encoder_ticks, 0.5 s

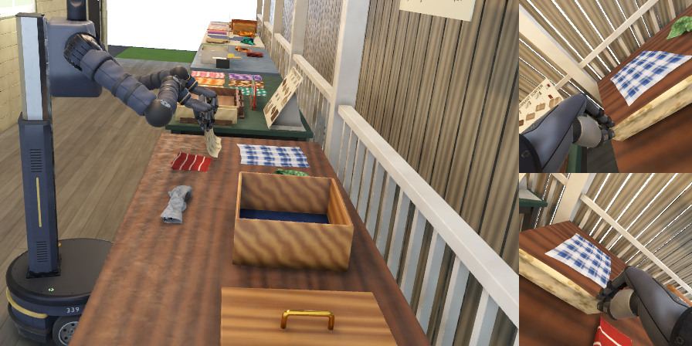R joints 53 31 -73 116 9 -99 86, 536 -110 120, 23 -6 -97, 93 -28 23, 0, tips 15 37 125, 24 50 126, 6 51 126, -10 43 56, -22 42 51. L joints 36 31 -41 105 23 -66 31, 607 122 120, 23 -7 -97, -93 28 -24, 0, tips 15 -35 125, 24 -49 125, 8 -49 126, -10 -43 56, -22 -42 51. Torso joints 695. Base. Camera 71 -2181 686, 30 89 -33, 95 -30 8
2651,2402,1214,3367,2147,920,3024,0,15,37,125,24,50,126,6,51,126,-10,43,56,-22,42,51,2461,2395,1580,3240,2313,1299,2397,0,15,-35,125,24,-49,125,8,-49,126,-10,-43,56,-22,-42,51,695,0,0,2048

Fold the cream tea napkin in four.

2587,2388,1125,3416,1985,874,3093,0,17,58,118,21,41,122,6,41,121,-10,43,56,-22,42,51,2314,2457,1601,3340,2204,1406,2451,0,17,-58,117,21,-40,122,5,-40,121,-11,-42,56,-22,-42,51,695,0,0,2048
